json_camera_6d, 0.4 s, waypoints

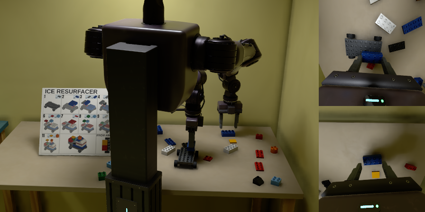R 333 95 1956, 0 93 36, 100 -1 5, 61. L 138 151 1734, -1 93 36, 16 -36 92, 57. Base. Camera 852, 0 -93 -36
{"right": {"position": [0.333, 0.095, 1.956], "rotation": [-0.048, -0.363, 0.930, 0.999, -0.013, 0.046], "gripper": 0.061}, "left": {"position": [0.138, 0.151, 1.734], "rotation": [-0.987, -0.066, 0.143, 0.158, -0.359, 0.920], "gripper": 0.057}, "base": [0.000, 0.000, 0.000]}

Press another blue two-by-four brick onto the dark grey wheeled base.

{"right": {"position": [0.335, 0.111, 1.966], "rotation": [-0.048, -0.362, 0.931, 0.999, -0.013, 0.047], "gripper": 0.061}, "left": {"position": [0.137, 0.162, 1.738], "rotation": [-0.987, -0.056, 0.148, 0.158, -0.360, 0.919], "gripper": 0.044}, "base": [0.000, 0.000, 0.000]}
